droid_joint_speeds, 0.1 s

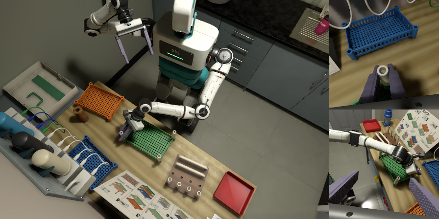R joints 93 57 -26 133 -62 94 33, 301 -130 403, 40 58 -71, 82 -57 0, 122. L joints 61 5 -64 81 -151 69 38, 633 -84 91, 63 -32 -71, -45 -89 0, 19. Torso joints 346. Base. Camera 862 313 1163, -42 -22 -88, -48 88 1

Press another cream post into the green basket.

[-1.09, 1.01, 0.51, 0.34, -0.12, -0.47, -0.50, 0.36, 0.08, 0.05, 0.05, 0.18, 0.07, 0.18, 0.02, 0.69, 0.002, 0.000, 0.000, 0.00]
